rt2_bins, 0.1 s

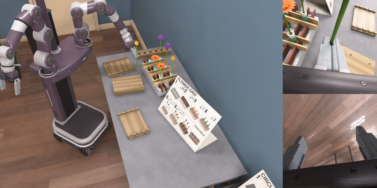R 102 -498 395, 5 -35 -94, 99 14 0, 94. L 466 291 240, 75 -44 -49, -49 -87 2, 5. Base. Camera 1264 -1018 1442, -35 60 -72, 87 50 0

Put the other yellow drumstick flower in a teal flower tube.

0 128 128 128 128 128 128 0 127 147 134 128 128 142 239 128 128 128
